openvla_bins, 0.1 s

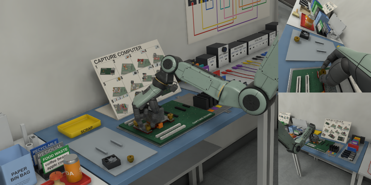R 32 129 1443, 12 92 37, -99 13 -1, 7, tips 17 36 149, 26 72 150, 8 54 84, -14 50 75. Base. Camera 1493, -11 -93 -36

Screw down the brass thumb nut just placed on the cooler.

128 128 128 128 128 128 0 129 128 128 128 128 128 128 128 128 128 128 128 128 128 128
